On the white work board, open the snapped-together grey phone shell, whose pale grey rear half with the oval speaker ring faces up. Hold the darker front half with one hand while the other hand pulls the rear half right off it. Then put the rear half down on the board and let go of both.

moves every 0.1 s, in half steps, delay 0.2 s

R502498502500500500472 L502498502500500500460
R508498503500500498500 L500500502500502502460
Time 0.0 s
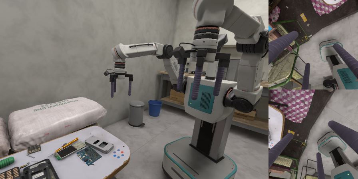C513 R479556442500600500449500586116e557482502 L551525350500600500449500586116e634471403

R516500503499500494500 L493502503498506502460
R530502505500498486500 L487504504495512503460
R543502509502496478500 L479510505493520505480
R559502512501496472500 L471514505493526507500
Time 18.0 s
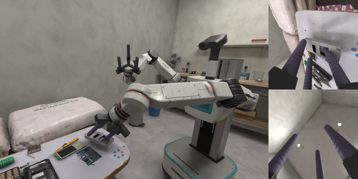C513 R492492415499440420589536472088e538492545 L465579369439574526569567471059e600527379

L525414518523488494500
L529402521528486492500
L529398521528486492500
L529398521528486492500
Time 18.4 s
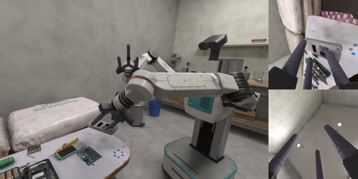C513 R492492415499440420589536472088e538492545 L469564372439572532573567486059e603521378

L529398521528486490500
L529398521528486492500
L529400523528486492500
L529398521530484493500
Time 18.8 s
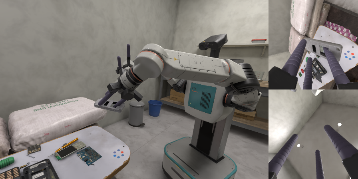C513 R492492415499440420589536472088e538492545 L474542376439569540577563509059e607512378

L528400525528486492500
L529404531528486492500
L529410543526486492500
L530414550523488494500
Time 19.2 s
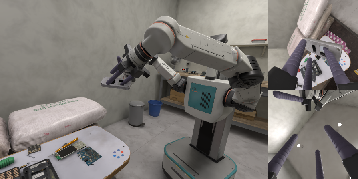C513 R492492415499440420589536472088e538492545 L479523380438564546578556528059e611505380

L531418560523488494500
L530422566523488494500
L528432561519490495500
L524442553517492497500e520482503
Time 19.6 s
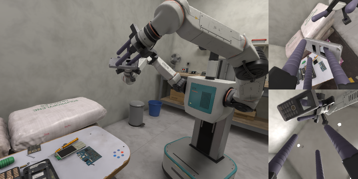C513 R492492415499440420589536472088e538492545 L486501391436558551577542548059e618496381

L517460535512494498500
L511476520508498499500
L506488511504500499500
L505494505
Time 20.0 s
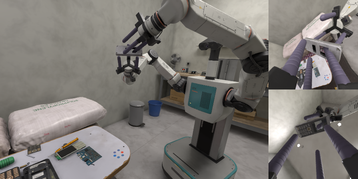C513 R492492415499440420589536472088e538492545 L491489402435553553574534558059e624490383

hold
hold
hold
hold
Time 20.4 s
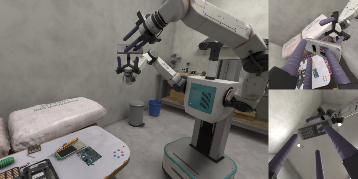C513 R492492415499440420589536472088e538492545 L491487404435553554575532558059e624489383

hold
L502498500
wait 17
L504508513
L504516523502498502500
L505520531
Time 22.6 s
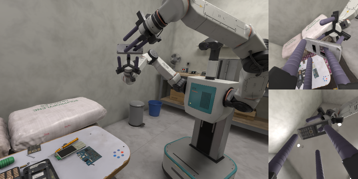C513 R492492415499440420589536472088e538492545 L491487404435553554575532558059e624489383

L505520531
L504518527
L503512519
L503504509
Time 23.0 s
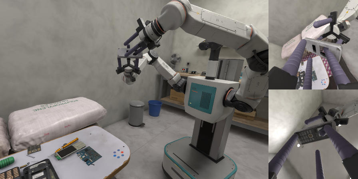C513 R492492415499440420589536472088e538492545 L491493411434552554574532559059e628487381

hold
hold
R502498500500500500469
hold
hold
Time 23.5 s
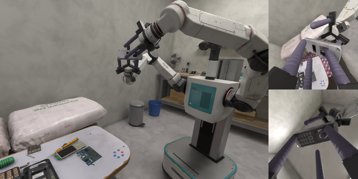C513 R492492415499440420589536472088e538492545 L491494412434552554574532559059e629487381

hold
L504498501
hold
hold
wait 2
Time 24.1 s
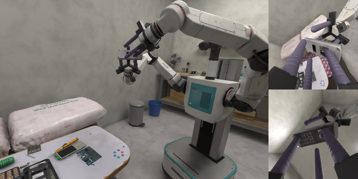C513 R492492415499440420589536472071e538492545 L491494412434552554574532559059e629487381

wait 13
L503496496
L503492492
L502488486
L503482480
L502480474
L503476468
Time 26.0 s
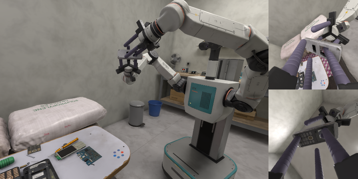C513 R492491414498439420589536471071e538492545 L491493411435552555574532559059e628487382

L504482478
L503486484
L502488488
L501490492
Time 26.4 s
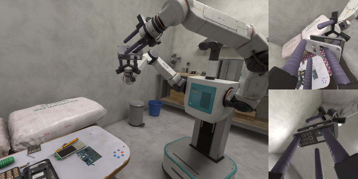C513 R492492415499440420589536472071e538492545 L491489406434552554574532559059e627488382

L503494496
hold
hold
hold
hold
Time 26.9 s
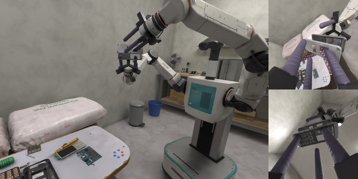C513 R492492415499440420589536472071e538492545 L491488404434552554574532559059e625489382

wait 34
L501506492498498500500
L501518480494496497500
L498538463491490494500
L497556447485486493500
L495568434481482491500
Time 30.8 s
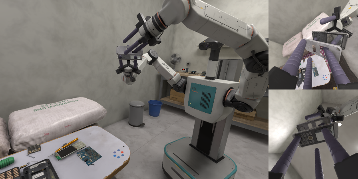C513 R492492415499440420589536472071e538492545 L491490402434553552573533560059e626489382

L494576426480480489500
L493582430478478488500
L495584434477476490500
L495586442475476490500
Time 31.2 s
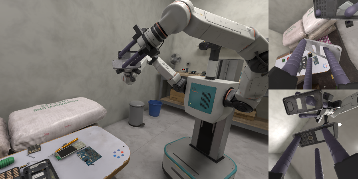C513 R492492415499440420589536472071e538492545 L489507386432565534567536565059e627488381

L496586449476476488500
L496588453476474486500
L495588457474474488500
L497586459474474488500
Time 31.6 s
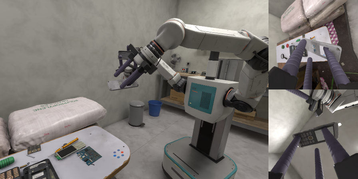C513 R492492415499440420589536472071e538492545 L487527374434575510558542569059e627486384

L497586459474474488500
L497586459474474488500
L497588457476474488500
L499586457476474488500
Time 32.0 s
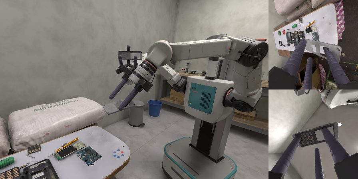C513 R492492415499440420589536472071e538492545 L486544365441580486551550571059e620484394

L499584459474476488500
L498584463474476488500
L498582465478476488500
L499576471481480491500
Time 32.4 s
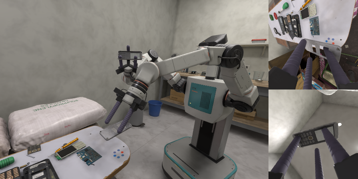C513 R492492415499440420589536472071e538492545 L485565354456579459542559569059e608489406

L499570480485486493500
L502556488
L503538496496498499500
L504520499
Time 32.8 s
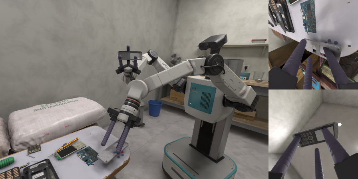C513 R492492415499440420589536472071e538492545 L485582349467576444537565566059e595501415

L502510500500498500510
L502502500500498500509
L502500500500500500500
hold
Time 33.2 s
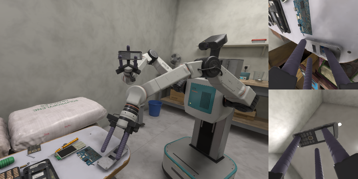C513 R492492415499440420589536472071e538492545 L484586348468575443536566566066e593504416

hold
hold
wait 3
L504492501
L504480501502500500500
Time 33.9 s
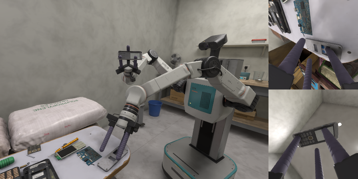C513 R492492415499440420589536472071e538492545 L484586348468575442537566566067e593504417

L503460505504504503500
L502444511508506503500
L505432519513512504500
L504424527517516507500
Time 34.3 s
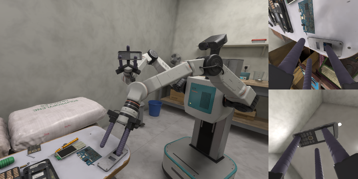C513 R492492415499440420589536472071e538492545 L485582349467576444537565566068e594502416

R504498499 L504420535521520507500
L505420541525524508500e555466434
L505418541527526508500
L506418539527524508500
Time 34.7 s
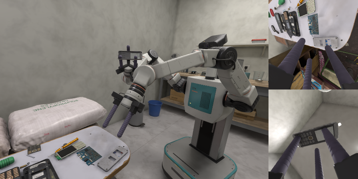C513 R492492415499440420589536472071e538492545 L485564356456581460543558569068e604491410

L505418541527524508500
L507418544527524508500
L507418542527526508500
L507418542525526508500
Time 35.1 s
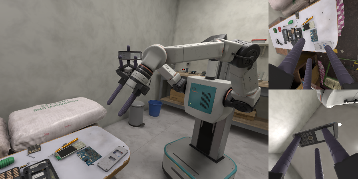C513 R492492415499440420589536472071e538492545 L486547365446583485553547571068e616486396

L507420542525524508500
L507418544527524508500
L509418546527524508500
L510418550527524508500
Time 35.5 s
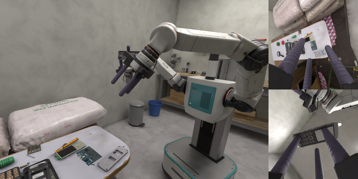C513 R492492415499440420589536472071e538492545 L487529375440580511563538568068e621487388

L509418558525524510500
L510418562523522510500
L511418571523522508500
L512420575523522508500
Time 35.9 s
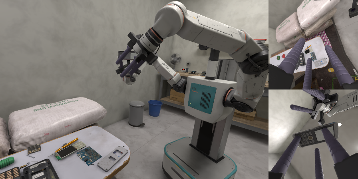C513 R492492415499440420589536472071e538492545 L488513384439572533571531563068e621491384

L511430569521520507500
L511440558517516505500
L507456542513512504500
L506474525508508503500
